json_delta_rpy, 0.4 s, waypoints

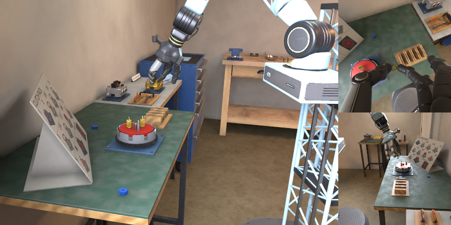R 625 -126 1084, 38 -33 -86, -65 -76 0, 13, tips 0 -19 175, 30 94 176, 0 17 178, -30 94 177. Base. Camera 664 1191 1353, -7 -95 -30, -100 6 3

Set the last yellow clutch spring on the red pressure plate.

{"arm": {"position": {"x": 52.9, "y": 124.3, "z": -7.6}, "rotation": {"roll": 0.2, "pitch": -0.3, "yaw": 0.0}, "grip": 0.00, "thumb": {"thumb_x": 0.0, "thumb_y": 6.7, "thumb_z": -2.1}, "index": {"index_x": 0.0, "index_y": 0.1, "index_z": -0.1}, "middle": {"middle_x": 0.0, "middle_y": -10.6, "middle_z": -4.3}, "ring": {"ring_x": 0.0, "ring_y": -0.1, "ring_z": 0.1}}}
